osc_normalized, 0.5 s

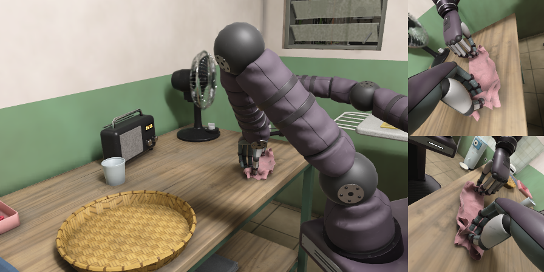R 649 90 844, 0 0 -100, -64 77 0, 0, tips 13 31 140, 21 47 141, 3 44 141, -13 43 136, -28 44 121. L 507 194 844, -1 0 -100, -94 34 0, 2, tips 15 -29 140, 21 -46 141, 4 -47 141, -13 -42 136, -28 -45 121. Camera -461 670 1339, 90 -28 -32, -30 -95 -3

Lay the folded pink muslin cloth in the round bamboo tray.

[-0.047, 0.075, 0.286, 0.000, 0.000, 0.000, 1.00, 0.000, 0.000, 0.000, 0.000, 0.000, 0.000, 0.000, 0.000, 0.000, 0.000, 0.000, 0.000, 0.000, 0.000, 0.000, -0.037, 0.090, 0.291, 0.004, -0.003, 0.006, 1.00, 0.000, 0.000, 0.000, 0.000, 0.000, 0.000, 0.000, 0.000, 0.000, 0.000, 0.000, 0.000, 0.000, 0.000, 0.000]
